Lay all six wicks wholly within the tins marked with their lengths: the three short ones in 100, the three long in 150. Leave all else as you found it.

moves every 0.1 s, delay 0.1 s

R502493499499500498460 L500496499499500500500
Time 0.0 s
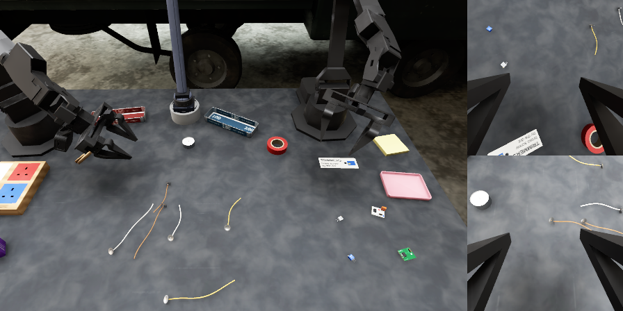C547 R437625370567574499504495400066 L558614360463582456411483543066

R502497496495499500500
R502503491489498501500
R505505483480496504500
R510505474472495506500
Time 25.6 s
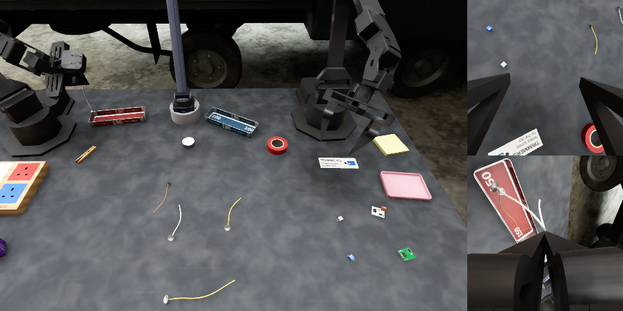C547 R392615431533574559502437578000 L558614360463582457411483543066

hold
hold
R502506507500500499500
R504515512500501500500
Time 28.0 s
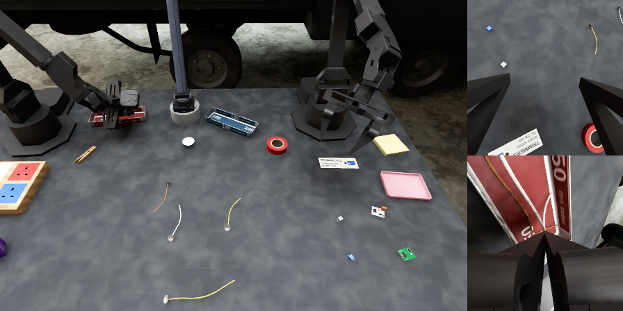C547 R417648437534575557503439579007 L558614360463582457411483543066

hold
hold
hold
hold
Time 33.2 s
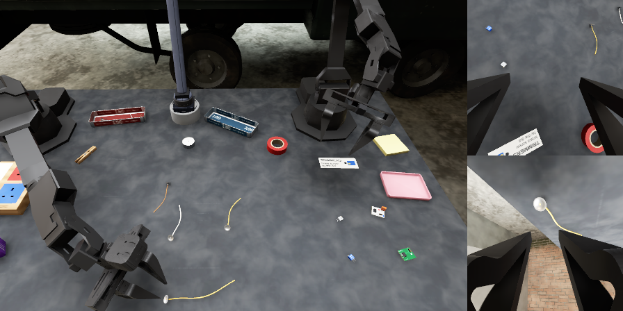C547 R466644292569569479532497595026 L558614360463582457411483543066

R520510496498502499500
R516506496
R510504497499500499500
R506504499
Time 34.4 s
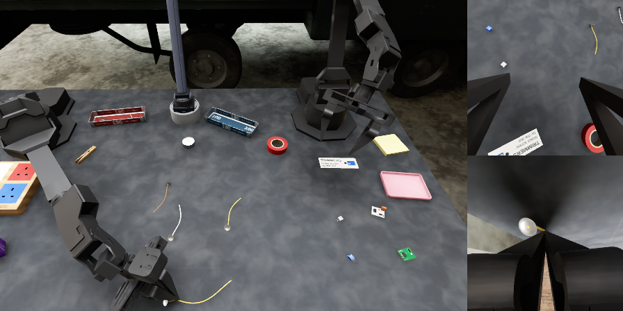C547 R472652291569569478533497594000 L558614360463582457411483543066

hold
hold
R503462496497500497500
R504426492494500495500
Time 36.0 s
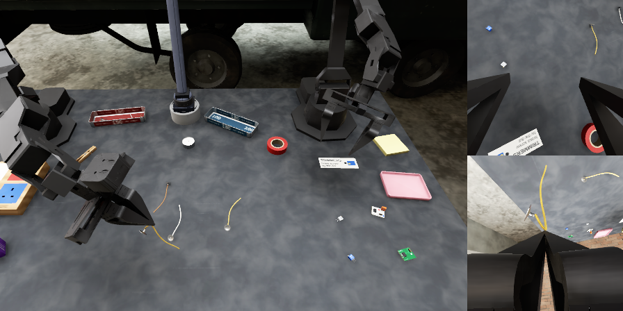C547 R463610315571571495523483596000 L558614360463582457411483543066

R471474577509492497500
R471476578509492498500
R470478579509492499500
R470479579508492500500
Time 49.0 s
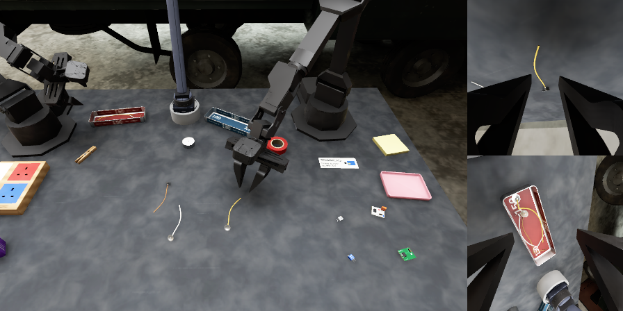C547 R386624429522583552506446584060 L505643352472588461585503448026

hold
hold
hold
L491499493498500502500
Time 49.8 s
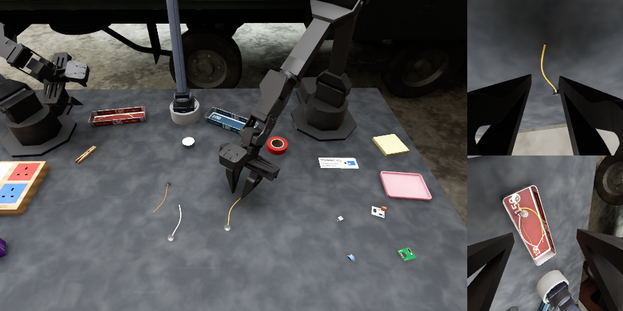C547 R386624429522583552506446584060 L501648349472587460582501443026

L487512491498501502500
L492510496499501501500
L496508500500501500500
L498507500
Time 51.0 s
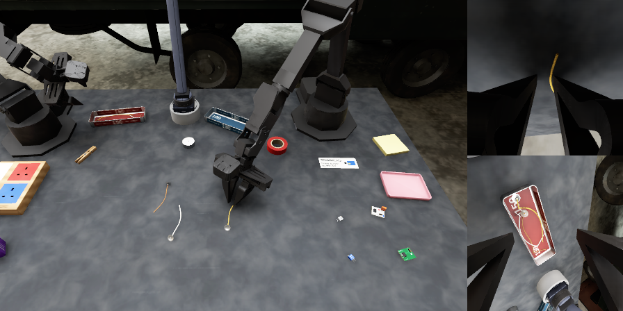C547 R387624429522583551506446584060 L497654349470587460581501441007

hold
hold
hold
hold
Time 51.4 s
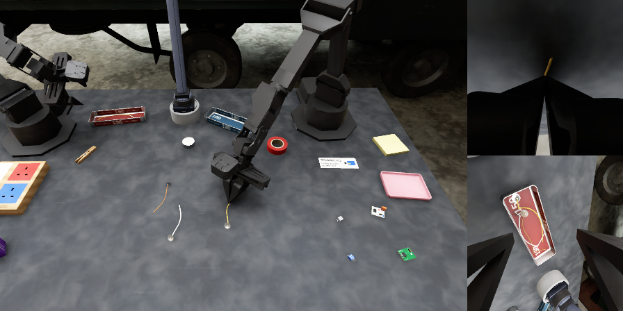C547 R387624429523583551506446584060 L496654350470587460581501441000

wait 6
L502476493498499502500
L497449493496500504500
L497424495496501504500
L494408501495502506500
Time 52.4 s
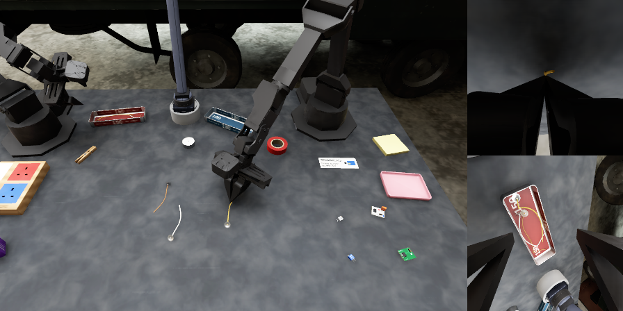C547 R387624429523583551506446584060 L497648349470587461580501441000

L495414519498508505500
L494428539501515505500
L491444558504523506500
L488456571506528508500
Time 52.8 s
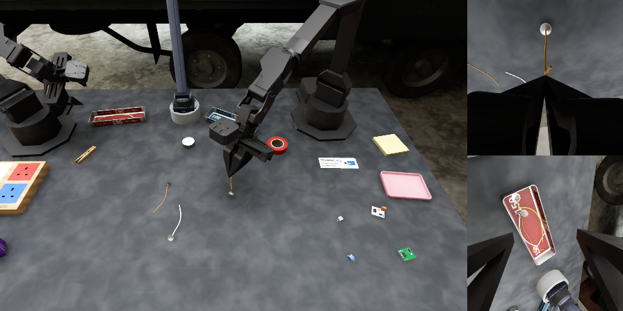C547 R387624429523583551506446584060 L496628358464587467572503431000

L488470580508532509500
L489478583508533510500
L490485584509534509500
L490489585510534509500
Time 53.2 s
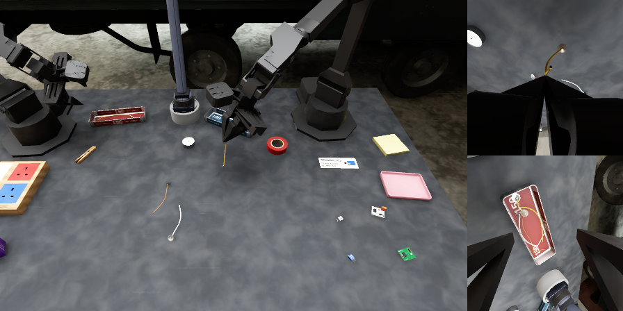C547 R387624429523583551506446584060 L493623382450586491542515411000

L490492585511534507500
L490494585511535506500
L487495584512535504500
L485495582512535503500
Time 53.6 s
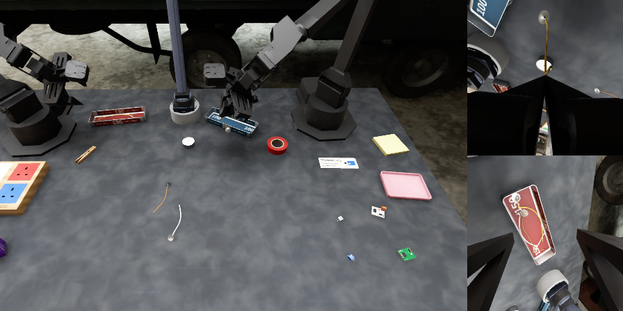C547 R387624429523583551506446584060 L490623408448583521505527404000

L486497575511532501500
L487499565509529499500
L490498549507522499500
L493498534505516499500
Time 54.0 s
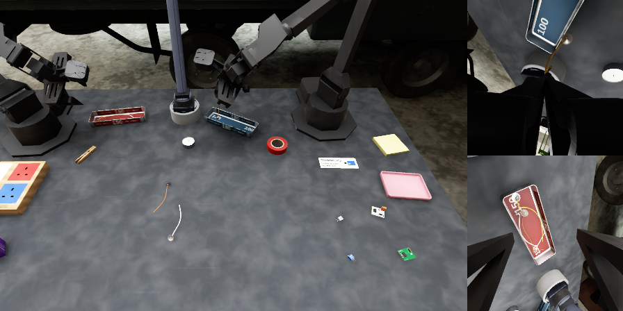C547 R387624429523583551506446584060 L487624427458580543478537410000

L495497520
hold
hold
hold
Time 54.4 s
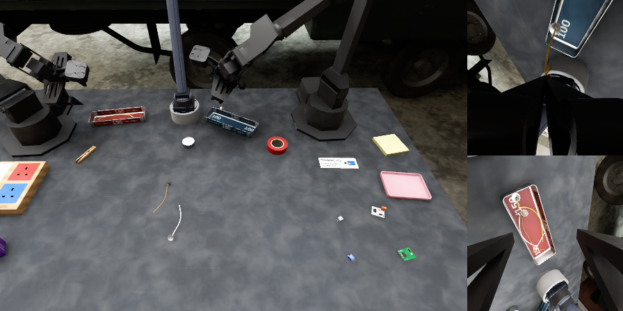C547 R387624429523583551506446584060 L486625433465580549470540413000

hold
hold
hold
hold
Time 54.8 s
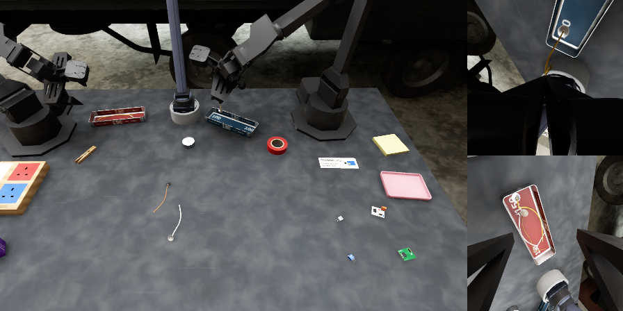C547 R387624429523583551506446584060 L486625433465580549470540413000

hold
L496495501
hold
hold
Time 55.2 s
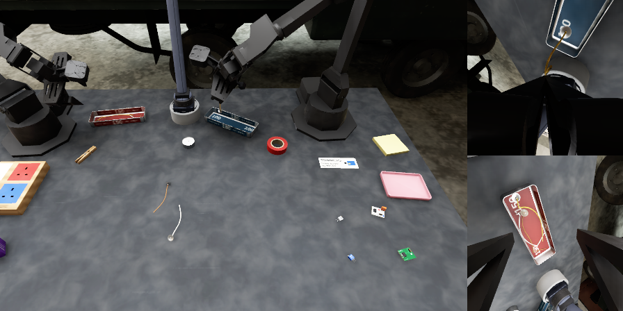C547 R387623429523583551506446584060 L486625433465580549470540413000

hold
hold
hold
hold
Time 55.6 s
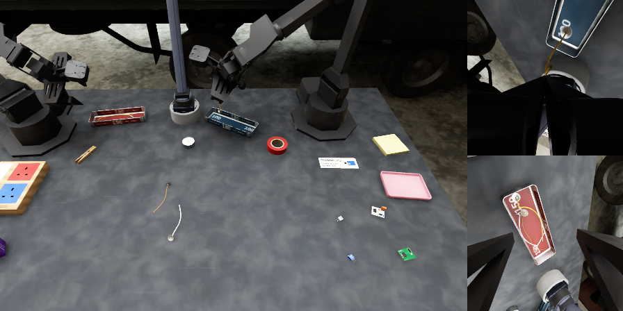C547 R387623429523583551506446584060 L486625433465580549470540413000

hold
hold
hold
L503495499
L510499497501499501500
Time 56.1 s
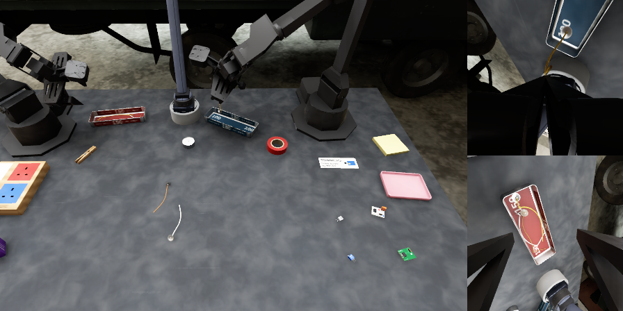C547 R387623429523583551506446584060 L486625433465580549470540413000

L512514495501499500500
L512530494501498499500
L513540492
L517546491
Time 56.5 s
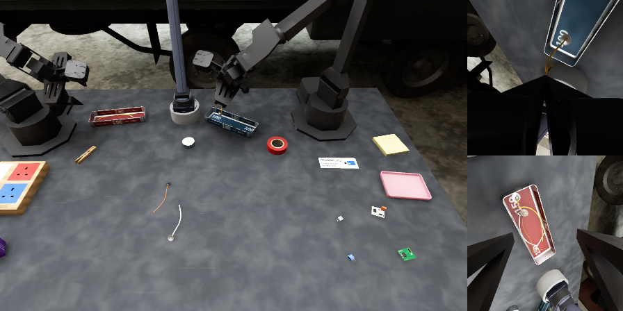C547 R387623429523583551506446584060 L489629433465579550470541414000

L525542487
L531535484
L533532483501499499500
L530531484
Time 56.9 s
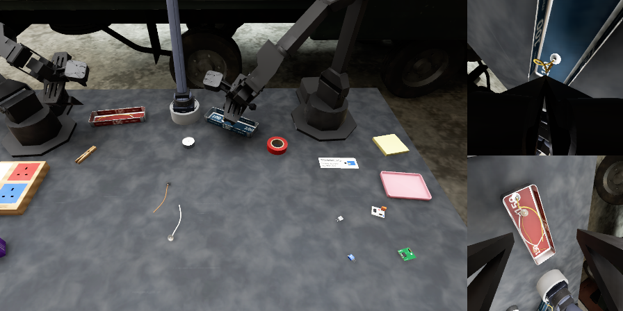C547 R387623429523583551506446584060 L496642429466580550470541414000

L525524488
L519516492501499499500
L512508496
hold
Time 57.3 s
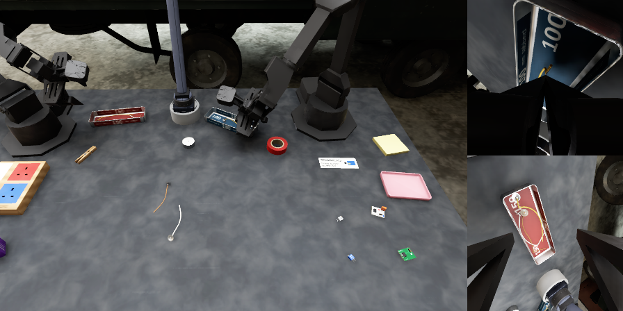C547 R387623429523583551506446584060 L505650425467580550471542414000

L503501499
hold
hold
L501500500500500500514
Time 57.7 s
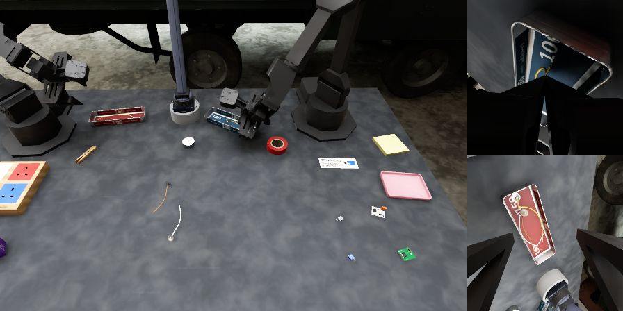C547 R387623429523583551506446584060 L506651425467580551471542414000

hold
hold
hold
hold
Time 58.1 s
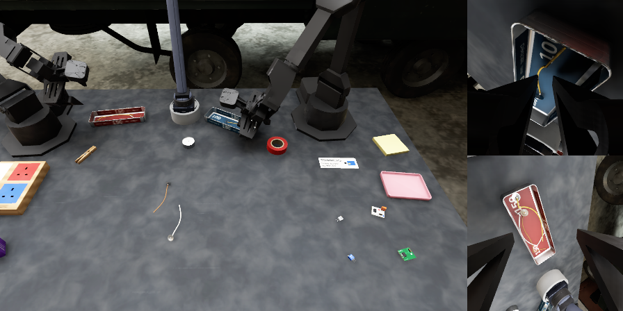C547 R387623429523583551506446584060 L506651425467580551471542414014

hold
L500497500
L498483499499500502500
L495465496498498503512
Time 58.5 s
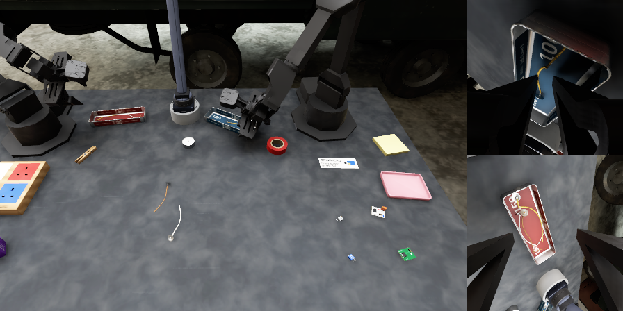C547 R387623429523583551506446584060 L506651425467580551471542414014

L485449487495494503500
L475441475492488501500
L466452462489481497500
L459467451488475493500
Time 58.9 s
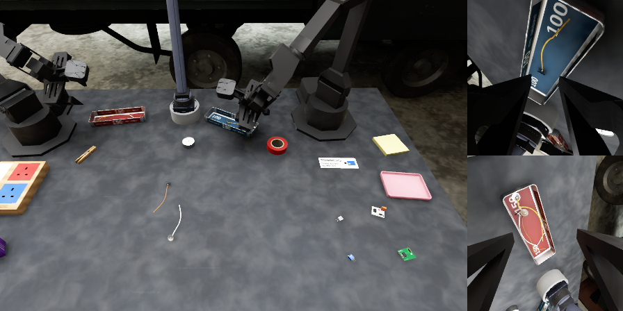C547 R387623429523583551506446584060 L503640421465582545481541411026

L453480445486471493500
L448490441485468493500
L446496439485468494500
L445497437485469496500
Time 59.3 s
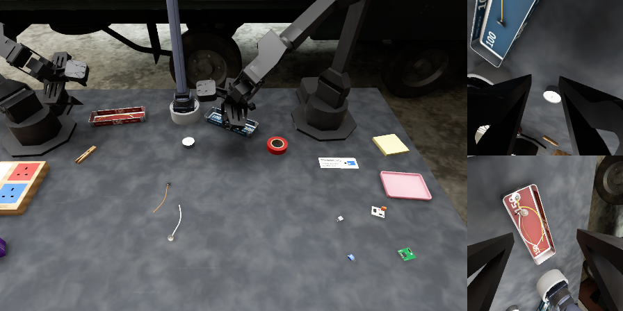C547 R387623429523583551506446584060 L488635402463591518520527406026

L447496438486469497500
L450494440486469499500
L451495440485468501500
L451496440485468502500
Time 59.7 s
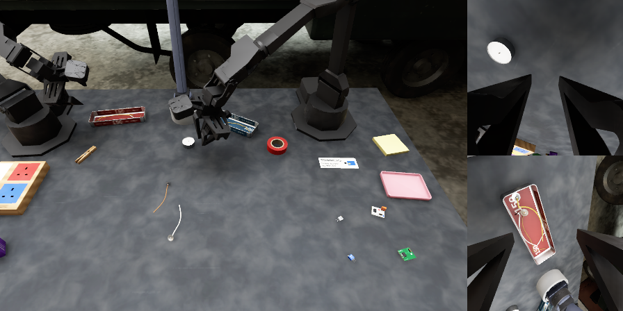C547 R387623429523583551506446584060 L474635384466594493554513417026

L450499439484469504500
L451502440484469504500
L455506443484470505500
L461509448485472505500
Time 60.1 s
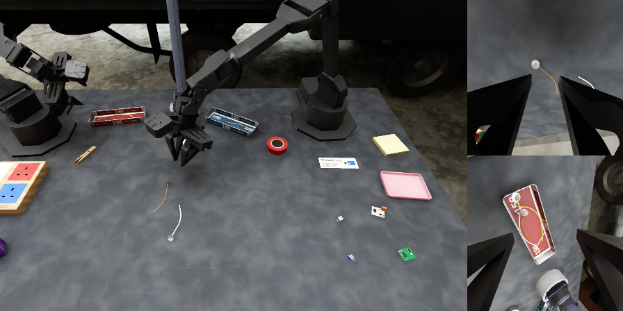C547 R387623429523583551506446584060 L460638365471590467580504441026

L470508459488478505500
L478504470490484504500
L486499482
hold
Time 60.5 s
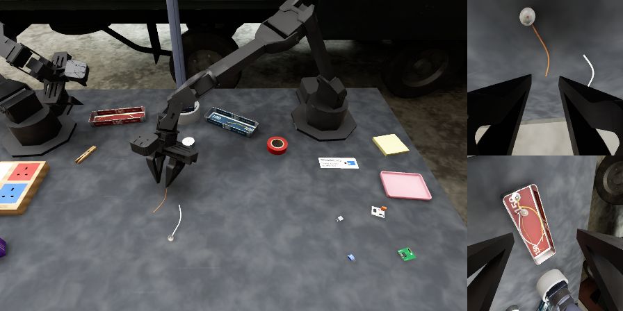C547 R387623429523583551506446584060 L453642355477585452591502459026

L493492496
hold
L495491498
L494496494
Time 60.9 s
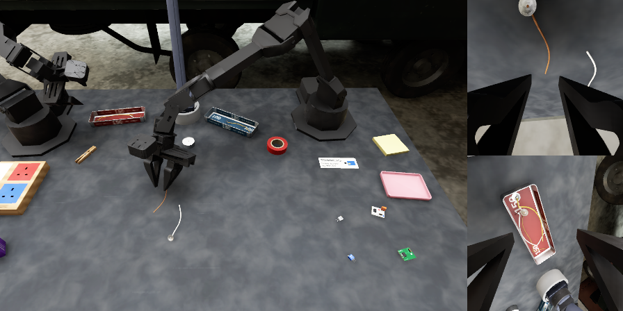C547 R387623429523583551506446584060 L453643354478585451591501459026

L492502489
L491509482
L491513477
L492512479498499503500
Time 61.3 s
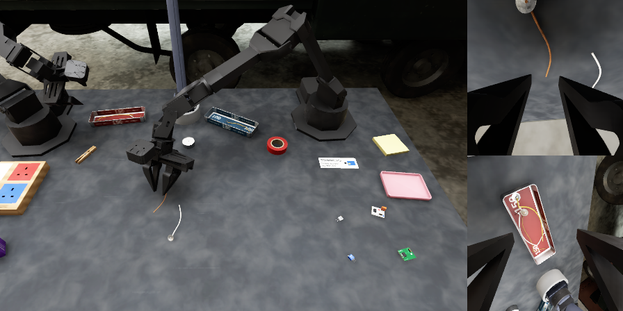C547 R387623429523583551506446584060 L452647351478585451591500459026

L494509485
L497508491499499502500
L500507495500499501500
L501506497
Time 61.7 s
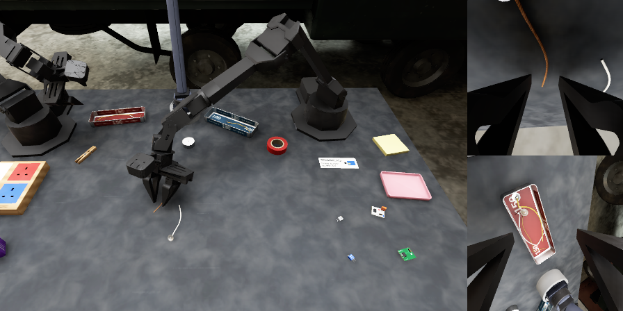C547 R387623429523583551506446584060 L451652348478585451592501460026

L501504498
L501505498500500501474
hold
hold
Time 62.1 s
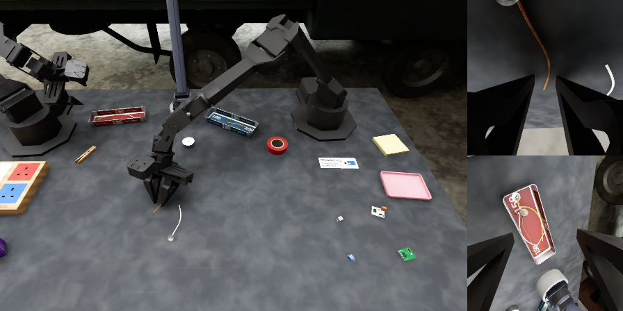C547 R387623429523583551506446584060 L450653349477584451592502460012

L505505496500499499500
hold
hold
hold
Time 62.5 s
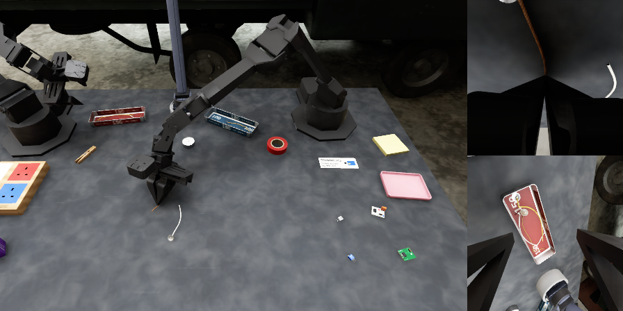C547 R387623429523583551506446584060 L450653349477584451592502460000

hold
L500471495498500503500
L497438494496500506500
L498413497496500507500
L500395501496502508500
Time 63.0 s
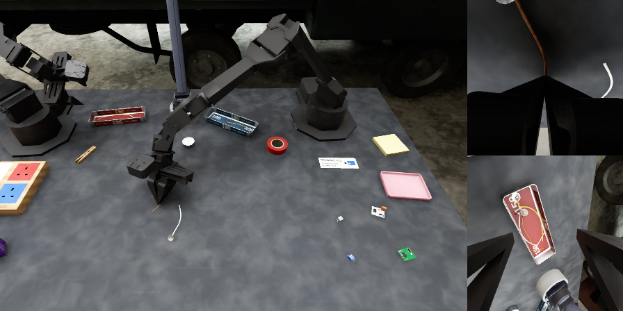C547 R387623429523583551506446584060 L451648348478584451591501460000

L509400514497509508500
L520419528499517508500
L532442543500524508500
L539458551502529508500
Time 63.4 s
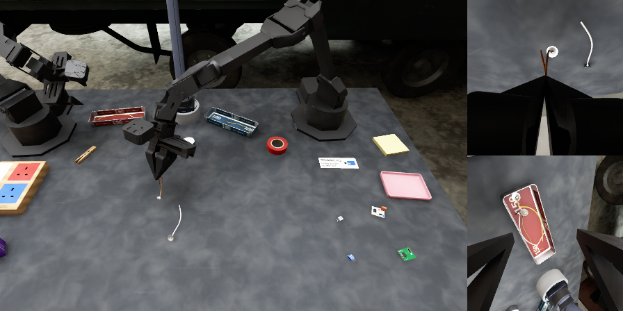C547 R387623429523583551506446584060 L456629355468584456584504446000

L544468555502532509500
L546472556503533509500
L547475558505532508500
L548477561506532507500
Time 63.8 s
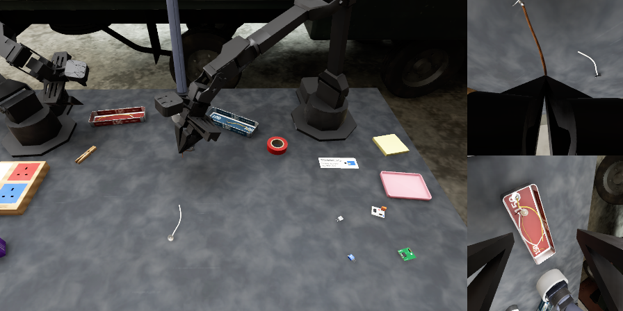C547 R387623429523583551506446584060 L468626371453584473562509422000

L547479563507532506500
L547481563508532505500
L546482562508533504500
L545483562508533503500
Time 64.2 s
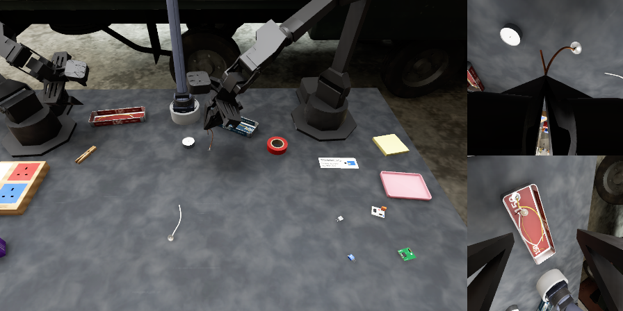C547 R387623429523583551506446584060 L482623390446584499529517406000

L545484562508533502500
L545486562508533500500
L541487558507531499500
L536489551505527499500
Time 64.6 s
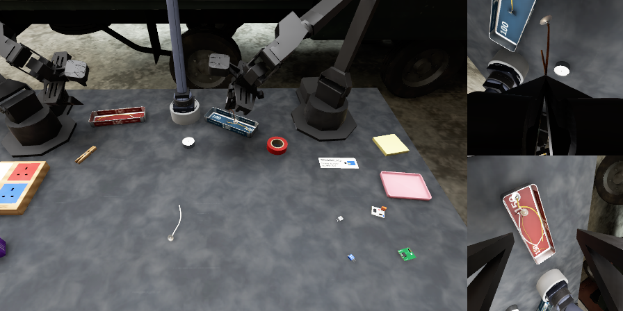C547 R387623429523583551506446584060 L498621411453584529489527404000

L528490540503521500500
L521492529502515500500
L513493518
hold
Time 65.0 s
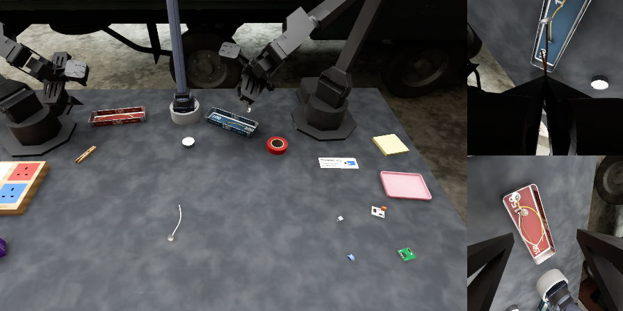C547 R387623429523583551506446584060 L505620421461583540473531409000

hold
hold
hold
hold
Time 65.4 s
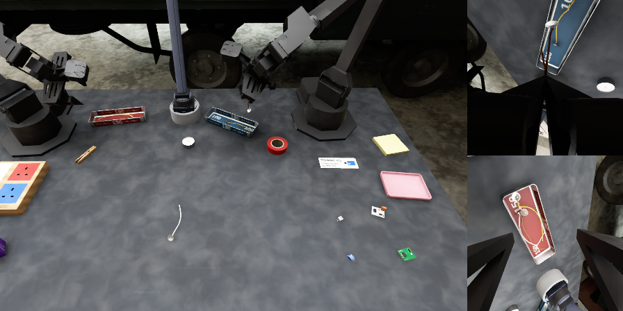C547 R387623429523583551506446584060 L506620422462583541471532409000

hold
hold
hold
hold
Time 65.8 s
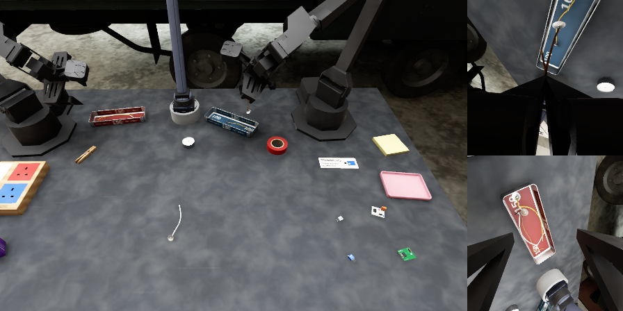C547 R387623429523583551506446584060 L506620422462583541471532410000

hold
hold
hold
hold
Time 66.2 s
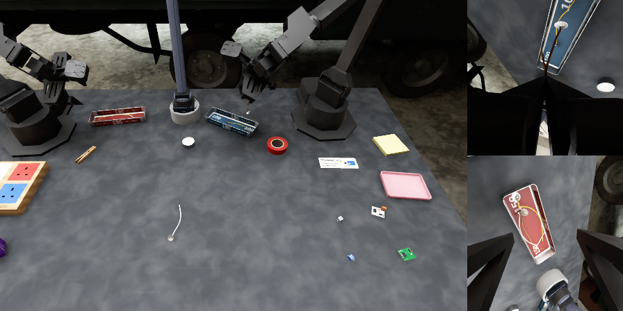C547 R387623429523583551506446584060 L506620422462583541471532410000

hold
hold
hold
hold
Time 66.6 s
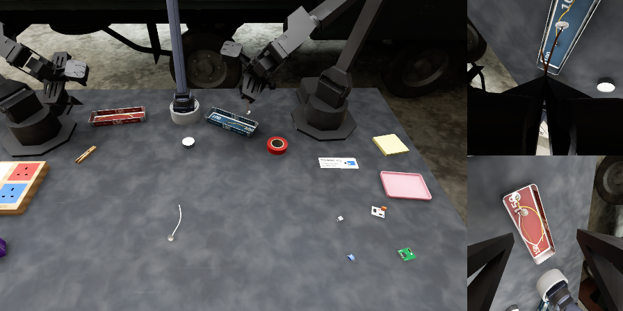C547 R387623429523583551506446584060 L506620422462583541471532410000

L501494502499501502500
hold
hold
hold
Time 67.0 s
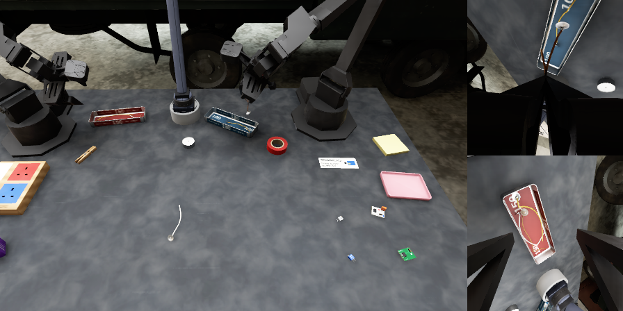C547 R387623429523583551506446584060 L506620422462583541471532410000

L500494502
hold
hold
hold
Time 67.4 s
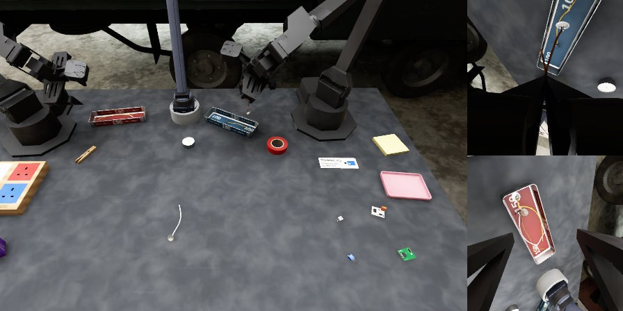C547 R387623429523583551506446584060 L506620422462583541471532410000

hold
hold
hold
hold
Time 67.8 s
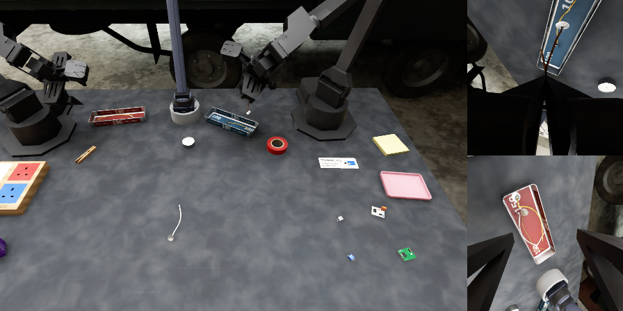C547 R387623429523583551506446584060 L506620422462583541471532410000

hold
hold
hold
hold
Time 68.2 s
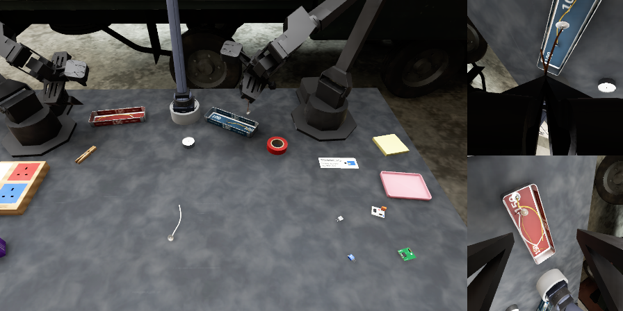C547 R387623429523583551506446584060 L506620422462583541471532410000

hold
hold
hold
hold
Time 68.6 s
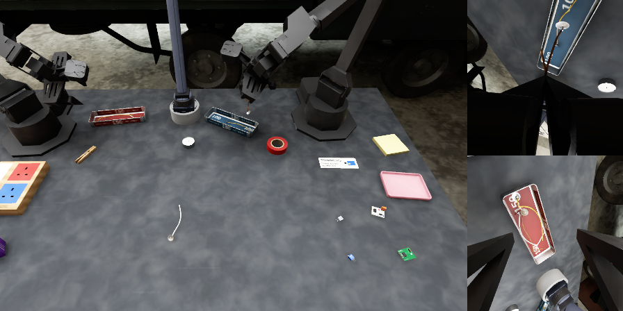C547 R387623429523583551506446584060 L506620422462583541471532410000

hold
hold
hold
hold
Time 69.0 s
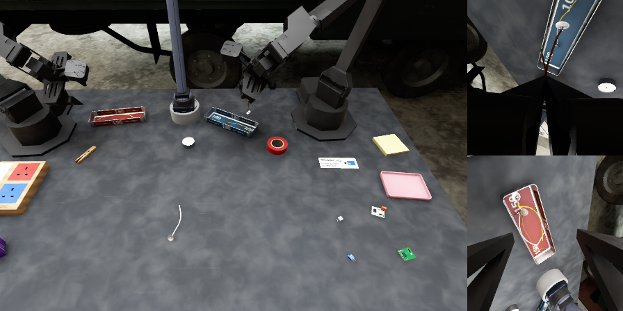C547 R387623429523583551506446584060 L506620422462583541471532410000

hold
hold
hold
hold
